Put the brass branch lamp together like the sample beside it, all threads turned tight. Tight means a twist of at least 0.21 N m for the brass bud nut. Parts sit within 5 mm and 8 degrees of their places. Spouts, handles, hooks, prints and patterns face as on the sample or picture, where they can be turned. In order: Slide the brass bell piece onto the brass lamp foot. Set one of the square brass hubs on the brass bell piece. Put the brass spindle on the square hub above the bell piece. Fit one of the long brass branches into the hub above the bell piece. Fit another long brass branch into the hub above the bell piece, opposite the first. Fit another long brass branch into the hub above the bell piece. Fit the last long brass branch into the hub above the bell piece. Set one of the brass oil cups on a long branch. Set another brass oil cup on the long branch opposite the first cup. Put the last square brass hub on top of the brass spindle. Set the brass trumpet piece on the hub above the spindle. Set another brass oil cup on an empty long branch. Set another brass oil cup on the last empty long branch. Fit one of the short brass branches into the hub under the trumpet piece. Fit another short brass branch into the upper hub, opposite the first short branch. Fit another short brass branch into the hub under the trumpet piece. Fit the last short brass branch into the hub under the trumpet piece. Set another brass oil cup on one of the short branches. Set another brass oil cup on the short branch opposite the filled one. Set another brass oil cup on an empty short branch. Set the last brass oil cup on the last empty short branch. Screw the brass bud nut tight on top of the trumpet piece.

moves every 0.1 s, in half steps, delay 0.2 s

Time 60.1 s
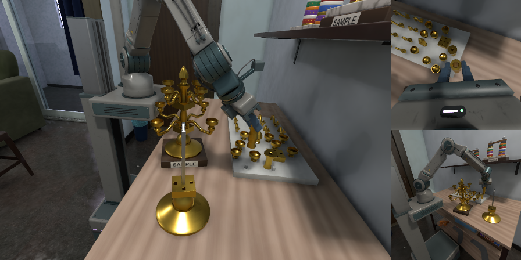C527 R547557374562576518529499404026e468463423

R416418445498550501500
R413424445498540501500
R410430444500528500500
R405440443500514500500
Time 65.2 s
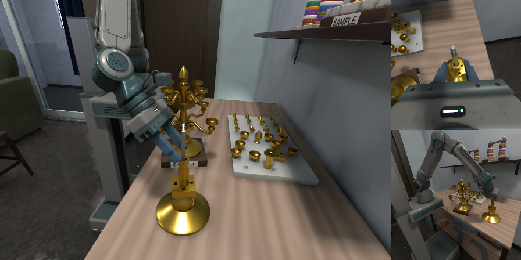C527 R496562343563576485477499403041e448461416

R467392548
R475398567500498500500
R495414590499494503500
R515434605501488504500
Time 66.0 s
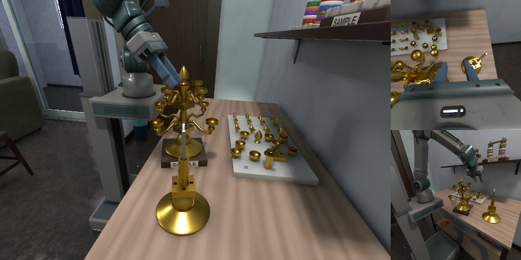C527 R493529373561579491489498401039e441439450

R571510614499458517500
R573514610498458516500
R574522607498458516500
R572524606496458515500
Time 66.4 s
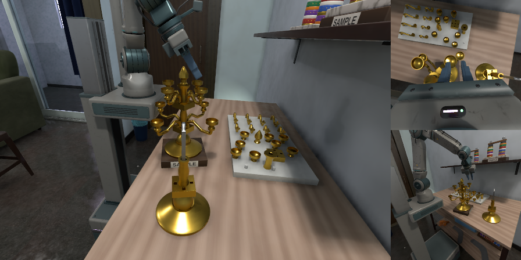C527 R507529398551586508518498402025e442436461

R573530603496458515500
R572534601494460513500
R572540598493460514500
R570544598492460513500
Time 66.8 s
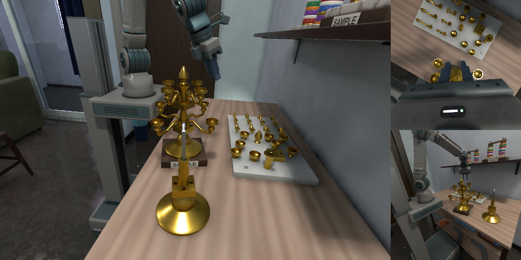C527 R523535420537591518547499412025e447437463

R567548597491460511500
R564554597489460512500
R561558596488458511500
R559562593488458511500
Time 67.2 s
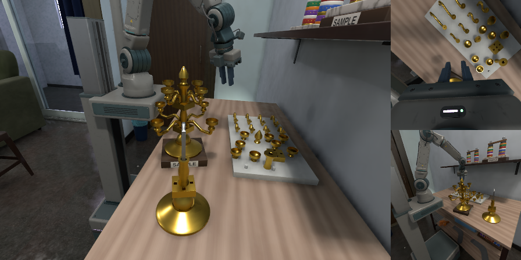C527 R537545441522595521571499430025e457439461

R554568592488460508500
R550574589487460506500
R544578588486460507500
R540582589484460506500
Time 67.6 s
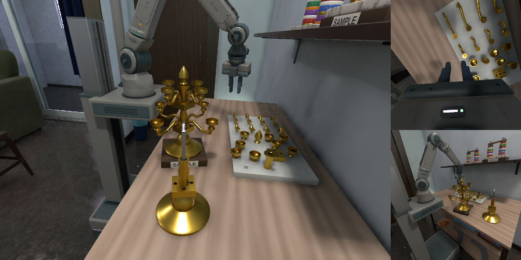C527 R549559461509598516589499455025e474445461

R533586586486464504500
R528588582489470502500
R519584572493480500500
R514572560494488499500
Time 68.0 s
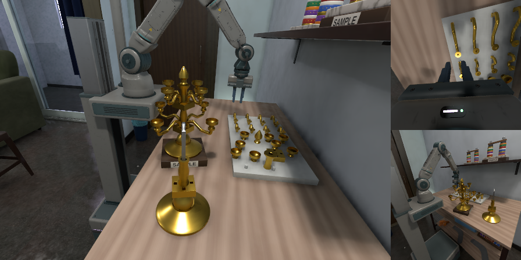C527 R557577480501600507598500481025e492455468

R507550543497494499500
R505530526
R501514509
hold
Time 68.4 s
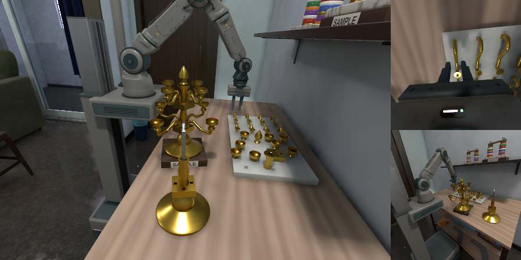C527 R560590492500600504599500490025e503465476

hold
hold
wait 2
R500512500
R500524500
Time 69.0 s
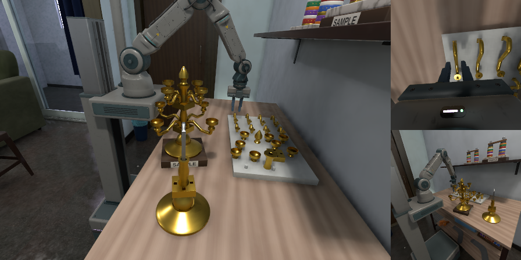C527 R560591493501600504599500489025e504466476

R502536499
R502542499502500499500
R500540500
R500530500
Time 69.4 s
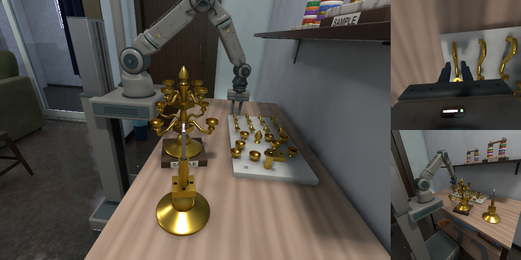C527 R560597493501600504599500489025e507469477

R500516500
R500508500
R500504500
hold
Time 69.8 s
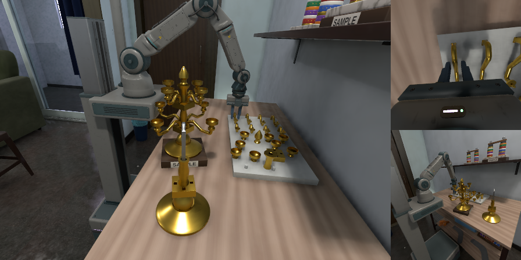C527 R560603493501600505599499489025e510473476

hold
R500498500500500500475
hold
R500500500
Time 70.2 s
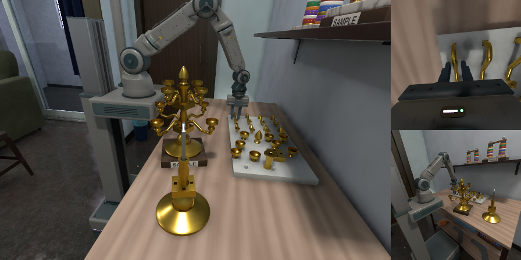C527 R560603493501600505599499489024e510473476

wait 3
R500490500
R500478500
R499468498
R498460497
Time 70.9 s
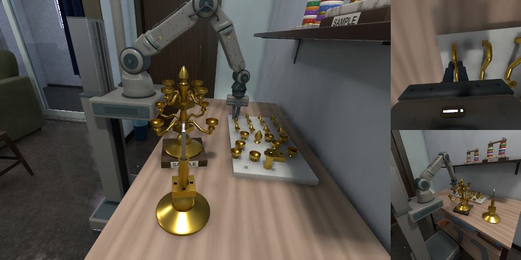C527 R560603493501600505599500489011e510473476

R494444484
R488430467
R483414446
R477404433500502500500
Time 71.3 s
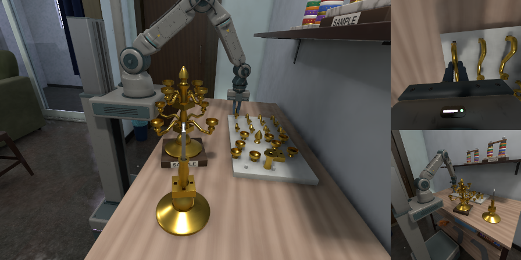C527 R559594491501600505599499489011e505467475

R473402427500510500500
R470406422498520501500
R469410417498532501500
R466414412498538501500
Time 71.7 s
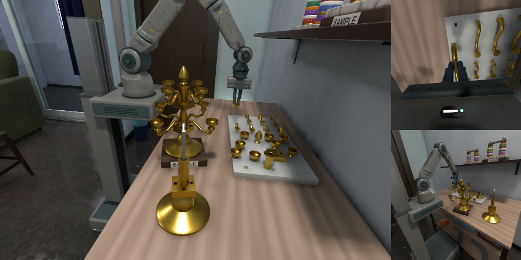C527 R555575478502600505599499486011e491455468

R462418410498542501500
R459422409498542501500
R455426407498542501500
R453430404498542501500
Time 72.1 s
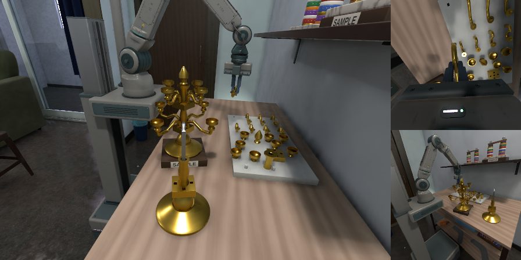C527 R548556460502600503592499461011e476445466

R451436401498542501500
R447442398499542503500
R444450398499542503500
R440458396498542501500
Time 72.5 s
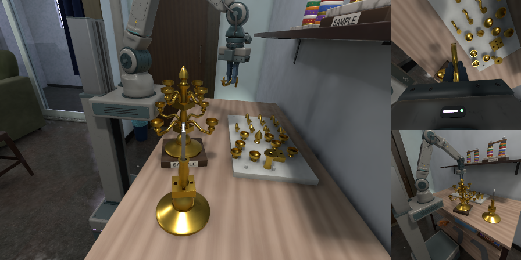C527 R538541439503600502576499435011e464440465

R438468395498542501500
R435476394498542501500
R432488394498542501500
R428496394498540501500
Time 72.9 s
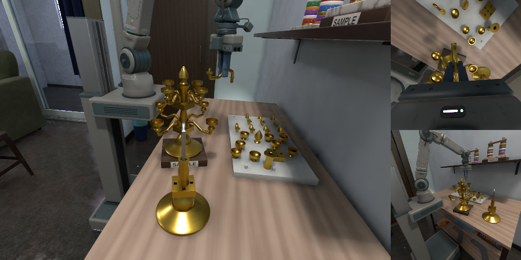C527 R525532417502600501552499414011e458439463

R427510397499538503500
R428520399498534501500
R429534401498522501500
R430544405500512500500
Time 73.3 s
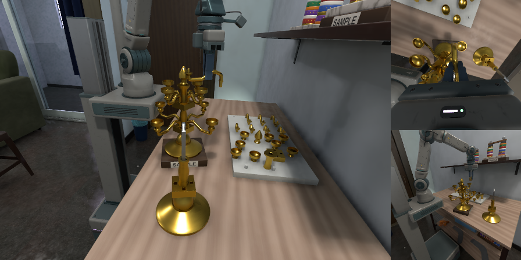C527 R511531394501600500524499403011e457440457

R433556410
R435564413
R440574420498500501500
R445580424
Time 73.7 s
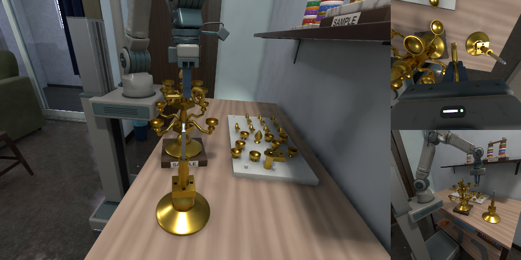C527 R496541374501600500513500401011e459445445

R453588426
R460592428
R472586437
R485572448
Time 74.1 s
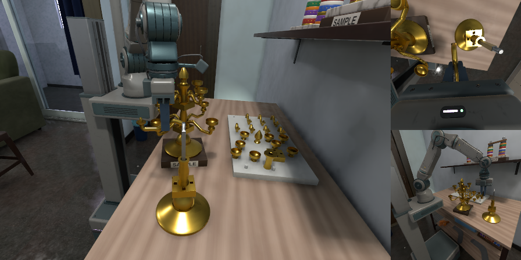C527 R484558357501600500512500401011e461454429

R496550464
R500530478
R502512489
hold
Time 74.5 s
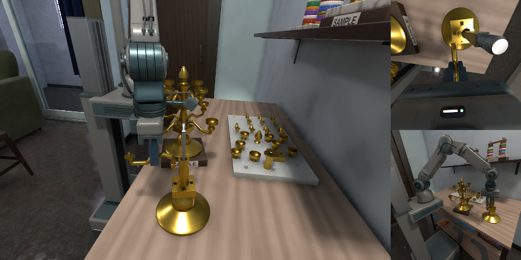C527 R480573345501600500512500401011e462465416

hold
hold
R500500500
R502502496
R503502491
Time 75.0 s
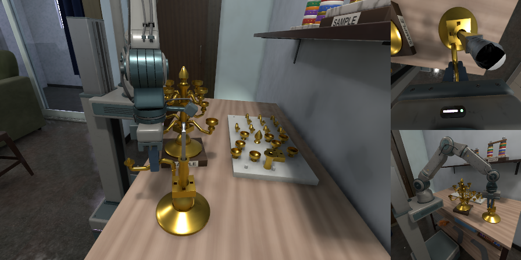C527 R480575344501600499512499401011e462467415

R503502491
R503504491
R503502491497500499500
R503504491
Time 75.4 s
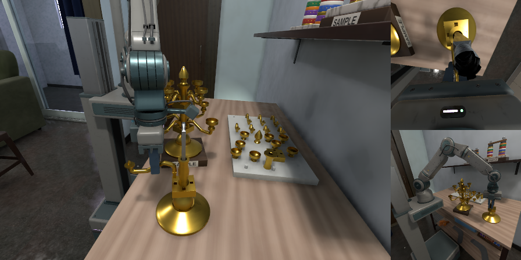C527 R481576342501600499512499401011e463468414

R503506493
R502508496500502500500
R499510498
R500510500
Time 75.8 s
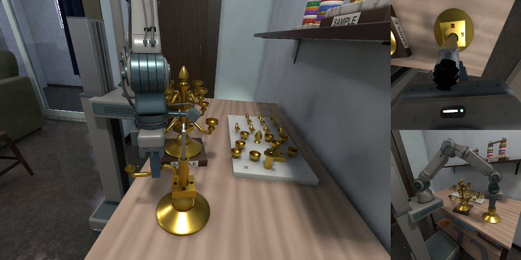C527 R482577340501600498512498401011e463470412

R500510500
R500510500
R500498500
hold
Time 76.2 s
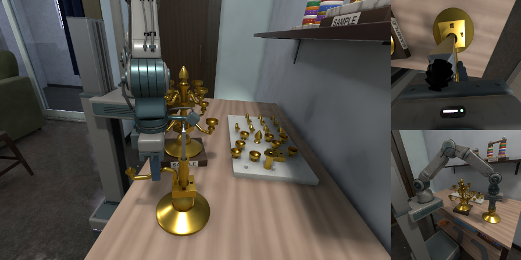C527 R482579340502600498512498401011e463471412

hold
hold
R500500500
hold
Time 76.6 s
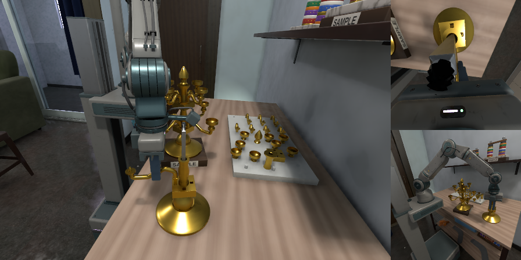C527 R482579340501600498512498401011e463471412

R500504500
R500508500
R500510500
R500508500
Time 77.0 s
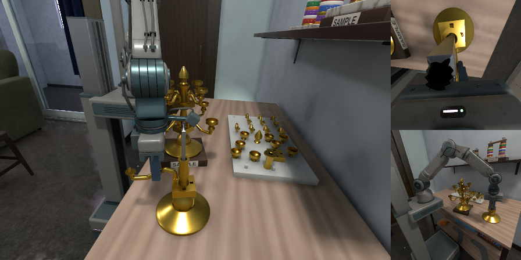C527 R482579340501600498512498401011e463471412

R500510500
R500510500
R500510500
R500508500
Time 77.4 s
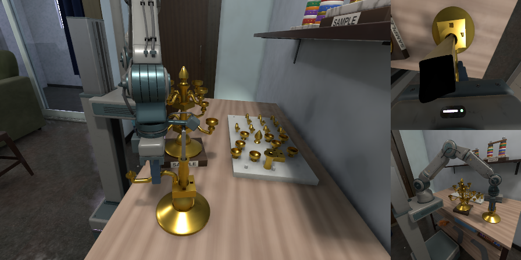C527 R482582340501600498512498401011e464472411

hold
hold
R501502502500500500514
hold
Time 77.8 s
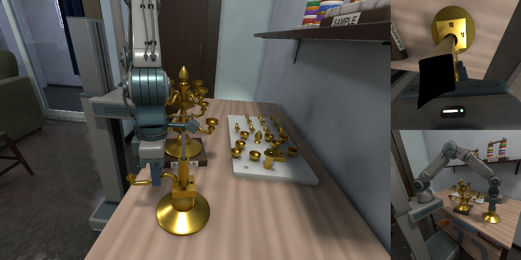C527 R482583340501600498512498401011e464473410

hold
hold
hold
hold
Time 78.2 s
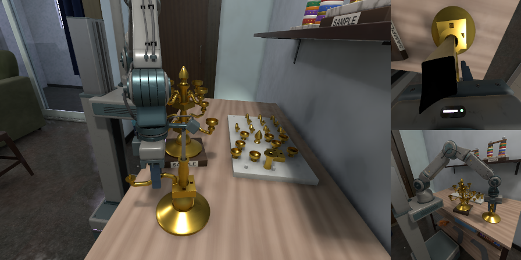C527 R482583340501600498512498401025e464473410

R500486500
R500472500
R498452501
R498436501
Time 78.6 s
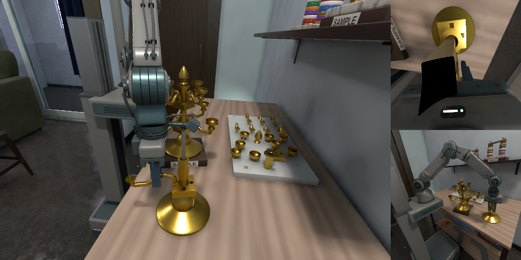C527 R482581340501600498512498401025e464473410

R497410502
R497390507
R496376512
R496374515500498500500
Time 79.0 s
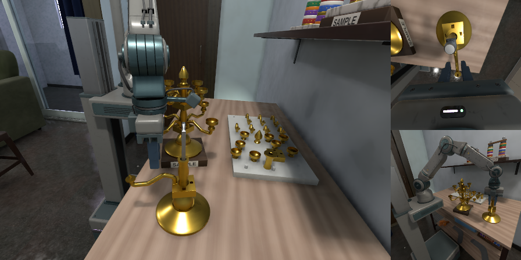C527 R481566341501600498512498401025e462466415

R497374521500494500500
R501374526500490500500
R503376537503484501500
R505380544503480501500
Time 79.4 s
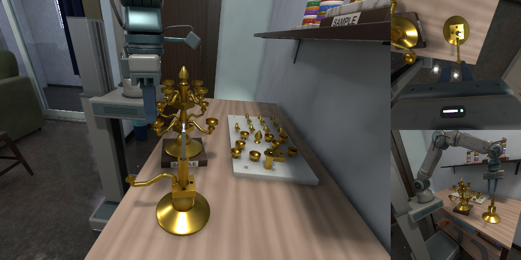C527 R481539344502600498515497401025e458456425

R512388557502478499500
R519396572500478500500
R527414588500476500500
R536438601502476499500
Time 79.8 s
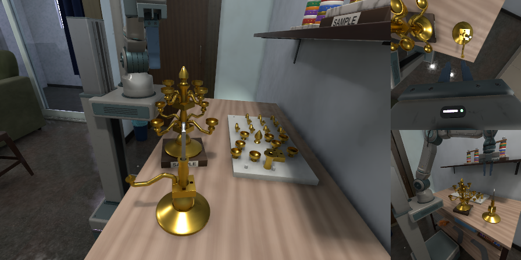C527 R482514355502600499529498404025e453447437

R545468612503476501500
R550494615503476501500
R555518615502476499500
R556534609502476499500
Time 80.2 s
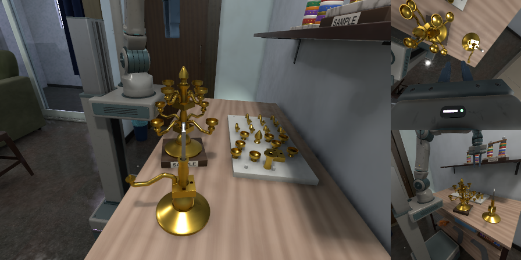C527 R490503377502600499545498411025e449439453

R557546604502476499500
R557556601502476499500
R556564599502476499500
R556566595501476502500
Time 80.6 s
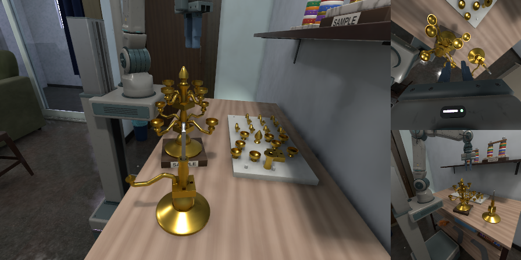C527 R502511401503600500561498420025e445436466

R558570591501476502500
R559574588502474499500
R558576587502476499500
R559578586502476499500
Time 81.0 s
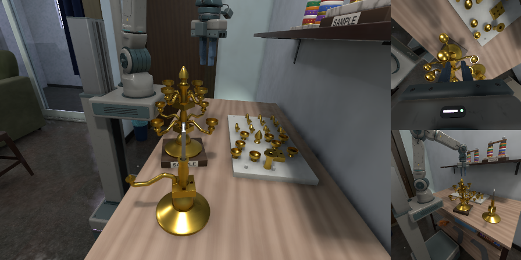C527 R514526421502600501574499433025e447436469

R560580583502476499500
R560580583502476499500
R560578580502476499500
R562580579502476499500
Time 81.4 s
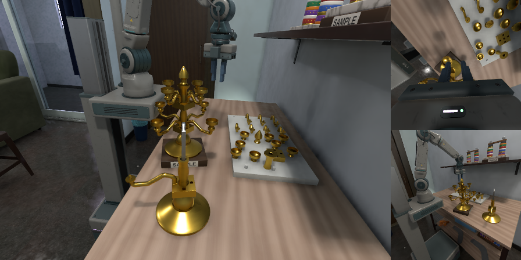C527 R526542439502600502585500447025e455437467

R564582578500476500500
R564580578500476500500
R567578576502476499500
R569578574502476499500
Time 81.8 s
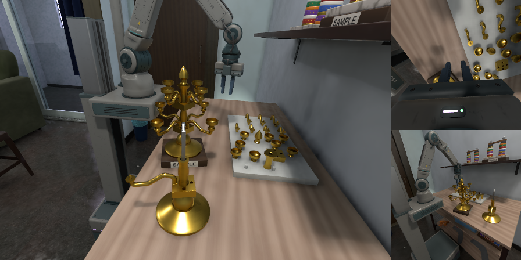C527 R539560456501600503593500463025e470443464

R571578575502476499500
R575574573501478497500
R579570572499482498500
R583564570500488500500
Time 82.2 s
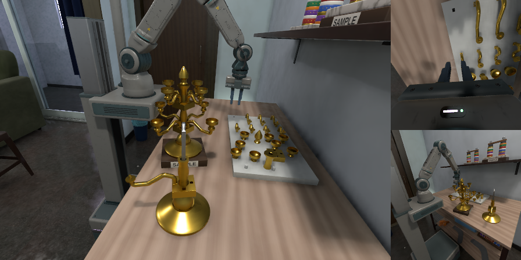C527 R554576472500600504598500480025e490454464

R581552561502492499500
R571536549502496499500
R553518532
R534508518
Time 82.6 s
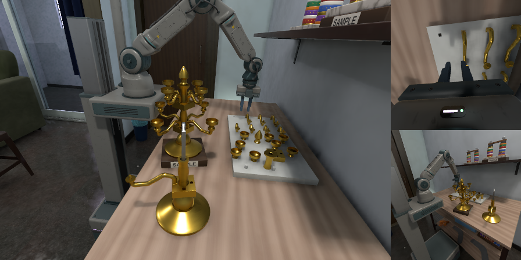C527 R571589487500600505599500488025e507469470

R517502508
hold
hold
hold
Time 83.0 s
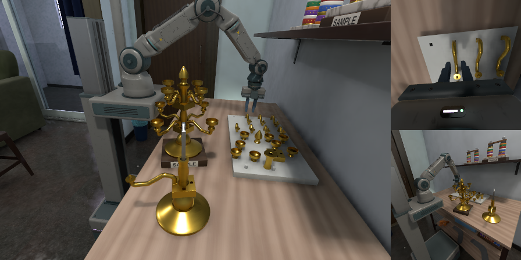C527 R578591490500600505599500489025e512476472

hold
hold
R499500498
hold
R499500498
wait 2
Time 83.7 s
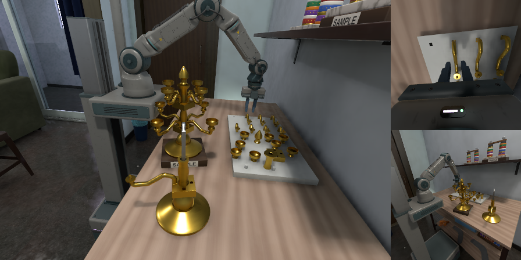C527 R578591490500600505599500489025e512476472

R500512500499498498500
R498526501
R498540501
R498546501
R498540501
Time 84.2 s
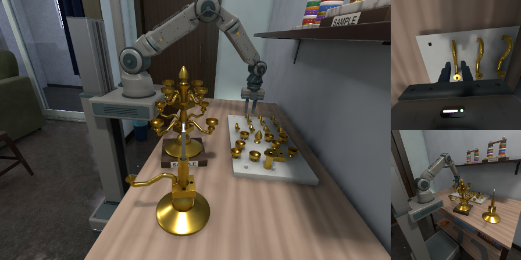C527 R577593490501600504599499489025e513477473

R499530503
R500518500
R500510500
hold
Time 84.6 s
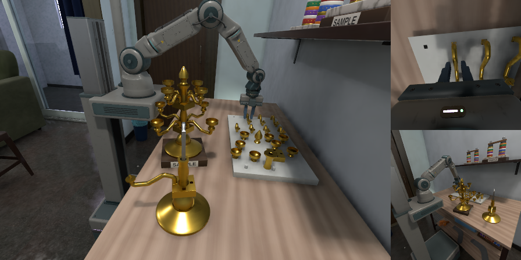C527 R577602491501600505599499489025e516482473

hold
R500500500500498500475
hold
R500500500500500500500
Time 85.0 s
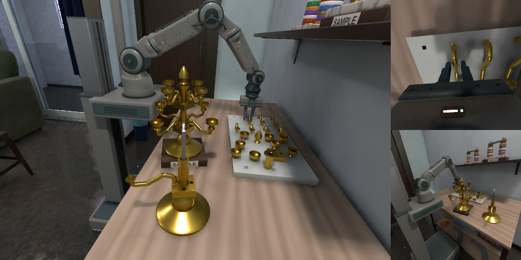C527 R577603491501600505599499489025e516483473

hold
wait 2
R500490500
R500478500
R499466498
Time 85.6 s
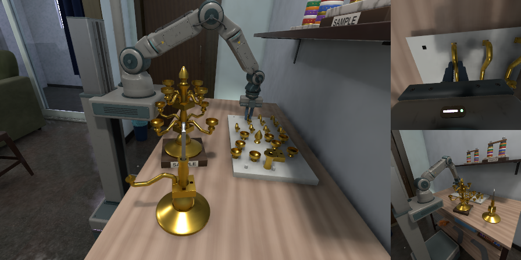C527 R577603491501600505599499490011e516483473

R498458494500502500500
R491444479500510500500
R483436461500520500500
R474434438500538500500
